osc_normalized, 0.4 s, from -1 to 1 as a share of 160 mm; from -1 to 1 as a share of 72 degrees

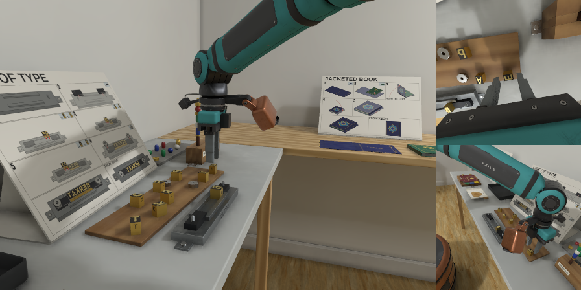R 648 -449 55, 0 0 -100, 15 -99 0, 36. Camera 330 274 262, 38 -90 -22, -92 -39 1

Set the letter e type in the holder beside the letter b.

[0.000, -0.003, -0.104, 0.000, 0.000, 0.000, 0.34]
